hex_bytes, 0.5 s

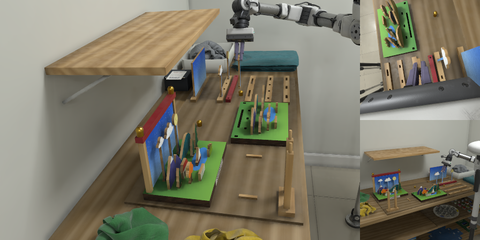R 209 439 1391, -14 87 -48, -96 -1 27, 7. Base. Camera 635, -4 45 89, 100 9 0

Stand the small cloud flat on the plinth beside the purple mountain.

CD7647AB480080A808FFF800800800
